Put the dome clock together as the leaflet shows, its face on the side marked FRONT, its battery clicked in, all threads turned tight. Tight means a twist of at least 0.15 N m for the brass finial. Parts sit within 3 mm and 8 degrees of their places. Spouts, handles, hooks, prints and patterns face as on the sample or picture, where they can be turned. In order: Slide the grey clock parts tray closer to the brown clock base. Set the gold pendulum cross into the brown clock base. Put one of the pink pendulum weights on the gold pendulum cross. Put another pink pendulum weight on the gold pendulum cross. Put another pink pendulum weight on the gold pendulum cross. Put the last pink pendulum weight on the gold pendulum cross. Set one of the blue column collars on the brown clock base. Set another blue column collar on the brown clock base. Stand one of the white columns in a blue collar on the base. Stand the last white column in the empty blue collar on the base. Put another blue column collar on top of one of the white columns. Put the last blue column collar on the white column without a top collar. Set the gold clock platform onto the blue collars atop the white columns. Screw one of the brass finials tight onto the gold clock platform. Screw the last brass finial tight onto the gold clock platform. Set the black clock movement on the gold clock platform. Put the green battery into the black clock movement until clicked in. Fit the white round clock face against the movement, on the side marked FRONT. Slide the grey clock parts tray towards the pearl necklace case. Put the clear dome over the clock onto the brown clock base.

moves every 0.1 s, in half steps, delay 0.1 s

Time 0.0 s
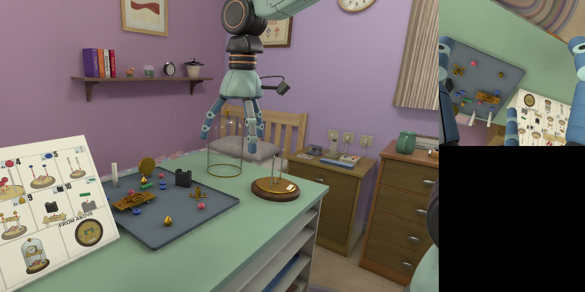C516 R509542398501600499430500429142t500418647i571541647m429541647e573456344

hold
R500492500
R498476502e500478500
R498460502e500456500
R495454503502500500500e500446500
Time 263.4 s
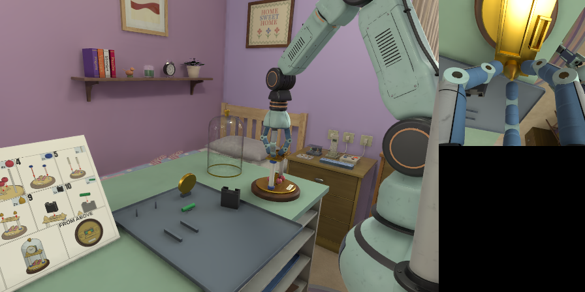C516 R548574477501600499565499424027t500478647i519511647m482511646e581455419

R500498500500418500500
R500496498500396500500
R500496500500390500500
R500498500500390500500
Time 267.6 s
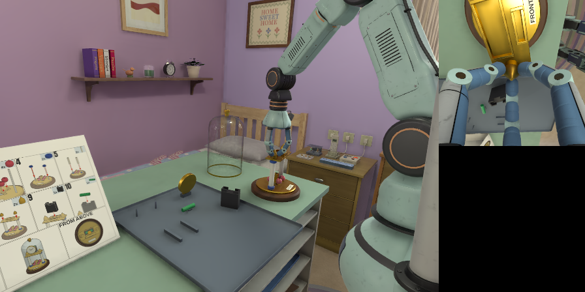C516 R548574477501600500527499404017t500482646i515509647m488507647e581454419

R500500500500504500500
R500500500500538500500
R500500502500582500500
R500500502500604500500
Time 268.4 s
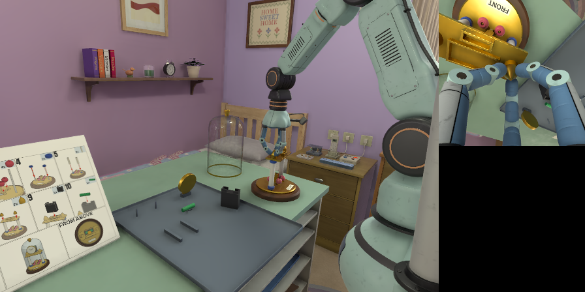C516 R548573477501600499431500428013t500484646i512507646m489506645e581454419

R502502498500610500500
R500502498500612500500
R500502498500612500500
R502502498500612500500
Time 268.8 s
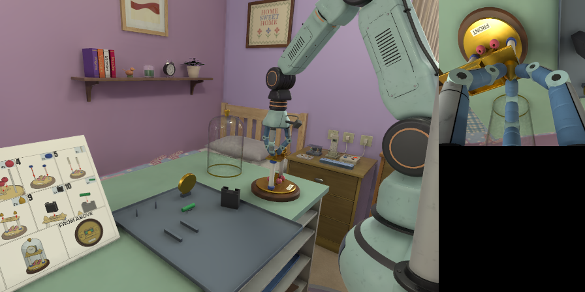C516 R548573478501600499400501503013t500484645i511507646m488507646e581454419

R502502498500608500500
R500502498500610500500
R500502498500612500500
R501502496500612500500m505495497
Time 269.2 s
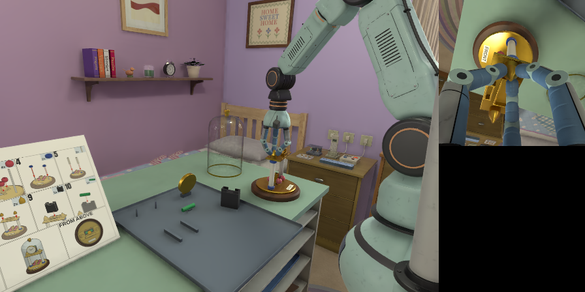C516 R548573478501600500435501576013t500484645i511507646m488507646e581454419

R501502496500610500500
R501502496500610500500
R501502496500608502500
R499502496500610502500
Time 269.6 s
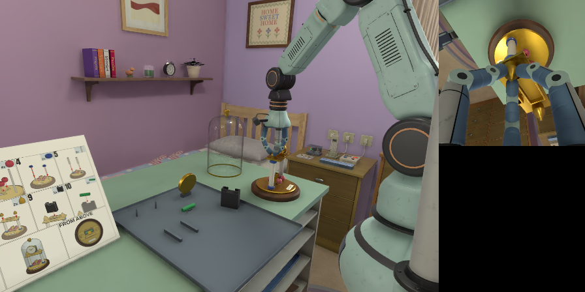C516 R548573478501600500512500599013t500485645i511508646m488508646e581454419

R499502496500610500500
R498502498500610500500i495497497m506494497
R498502498500610500500
R498502498500610500500
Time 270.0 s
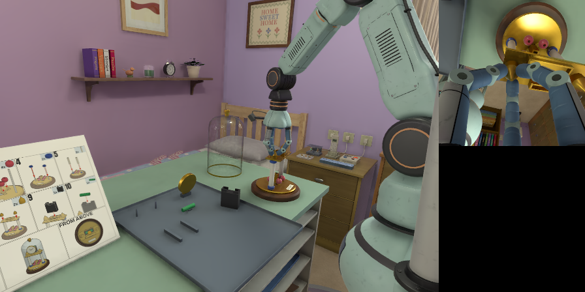C516 R549574478501600500582500557013t500485645i512508646m488508646e581454419

R496502497500610500500
R496502497500610500500
R496502497500610500500
R498502500500610500500
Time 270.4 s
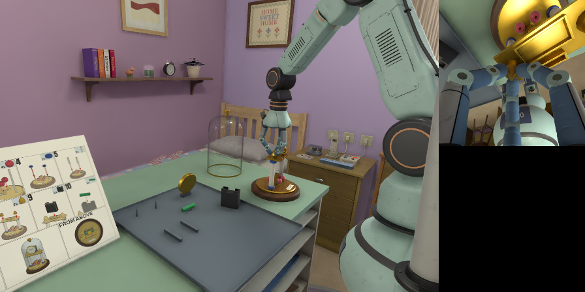C516 R549574477501600499597499478013t500485645i512508646m489507646e581454419

R498502500502606500500
R498502500502574500500
R498502500500530500500
Ri494498498
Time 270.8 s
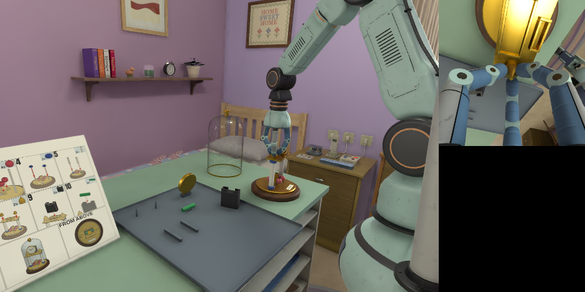C516 R549574477501600500565499424012t500484645i513507646m489507646e581454419

hold
Ri495498498m504496497
Rt500501500i498499499m502498499
Rt500499500i501500500m499500500
Rt500497500i502501500m498501500
Rt500496500i503502500m497502500
hold
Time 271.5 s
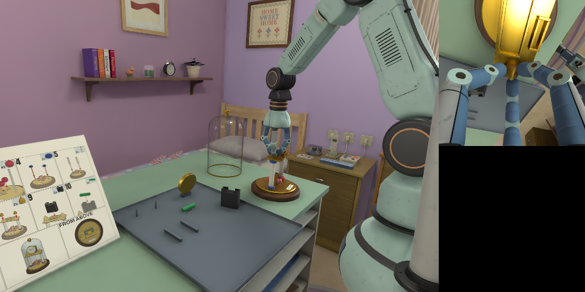C516 R549574477501600499564499424016t500483645i514508646m488508646e581454419

Rt500499500m498501500
Rt500501500
R500500500500496500500t500500501i502501500m497501500
R500498500500462500500t500499501m496502501
R500498500500418500500t500498501i502501500
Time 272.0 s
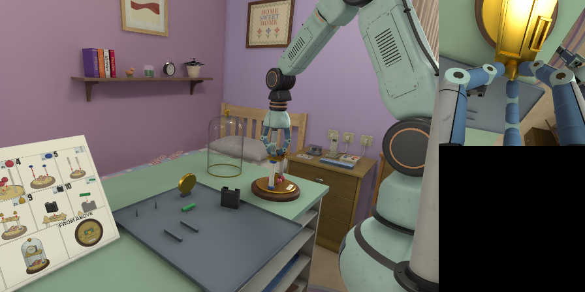C516 R548574477501600499566499424021t500481646i516509646m486509646e581454419

R500496500500396500500
R500496500500392500500
R500498500500390500500t500499500m499500500
R500500500498390500500
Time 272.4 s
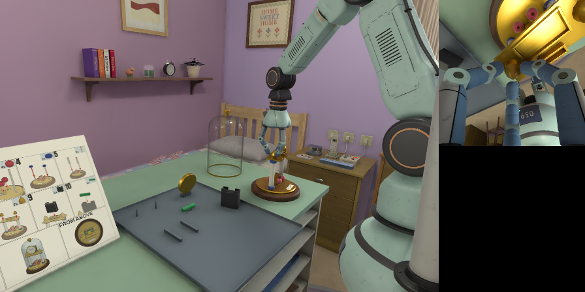C516 R548573477501600500599499486025t500479646i518510646m482511646e581454419

R500500500498390500500
R500500500500392500500
R500500500500388500500
R500500500500390500500
